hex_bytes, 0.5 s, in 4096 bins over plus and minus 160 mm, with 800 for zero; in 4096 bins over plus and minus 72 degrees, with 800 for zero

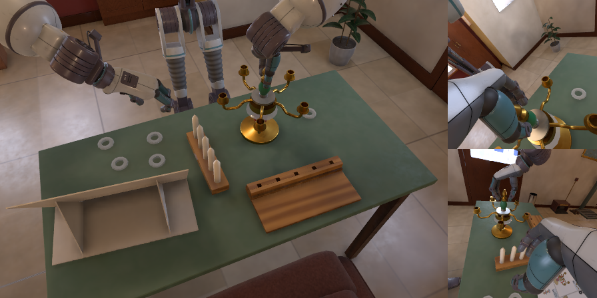R -210 678 703, 7 94 33, 98 0 -19, 53, tips 22 21 153, 34 94 155, 9 95 155. L 133 689 828, 1 100 -1, -3 -1 -100, 38, tips 21 -29 153, 33 -87 154, 9 -87 154. Base. Camera 941, 0 79 62, 100 0 0

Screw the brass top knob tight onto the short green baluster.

8008008008008008008C28008008008008008008008008008037FF7F48047FE461AE8800800800800800800800800800800800800
